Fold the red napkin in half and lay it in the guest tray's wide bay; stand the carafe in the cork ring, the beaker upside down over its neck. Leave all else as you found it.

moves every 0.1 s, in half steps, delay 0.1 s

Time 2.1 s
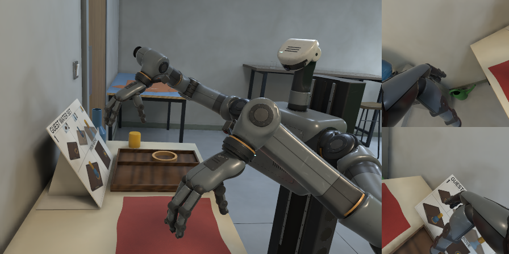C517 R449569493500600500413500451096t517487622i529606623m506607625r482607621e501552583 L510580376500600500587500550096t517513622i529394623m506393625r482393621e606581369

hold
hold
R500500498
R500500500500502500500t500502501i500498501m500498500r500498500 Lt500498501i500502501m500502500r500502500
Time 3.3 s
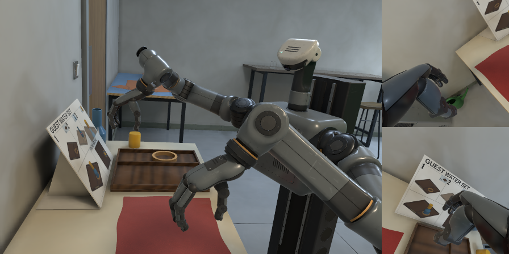C517 R447574495500600500402500517056t517509624i527581625m506583625r484582621e494553574 L510581378500600500598500519056t517491624i527419625m506418625r484418621e608583369

R506516506502568500500t500503500i500496500m500495500r500496500e485462461 L504508524500532500500t500497500i500504500m500505500r500504500
R510512505502562500500t500502500r500498500e495442466 L504508526502530500500t500498500
R512512503500560500500i500498500m500499500e503426464 L506508531502528500500m500501500
R514512503500562500500t500510498i499494499m500497499e507420460 L506510532500528500500t500490498i500506499m500503499
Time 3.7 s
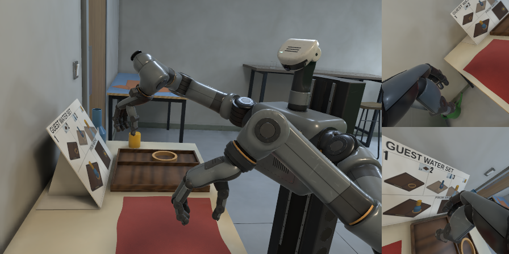C517 R449577496500600500418500558045t517515624i526576625m506577625r485577621e491546566 L511583383500600500600500498045t517485624i526424625m506424625r485423621e608585370

R516512503502564500500t500502500i500499500m500499500e508426452 L505510536500530500500t500499500i500501500m500501500
R518514499502566500500i500501500e508434448 L505512538500532500500t499500500i500499500m500500501
R520514495500570500500e508444444 L507512541500534500500t500503501m500499501
R523514494500572500500i500502500m500501500e508454444 L507512543502534500500t500501500m500499500
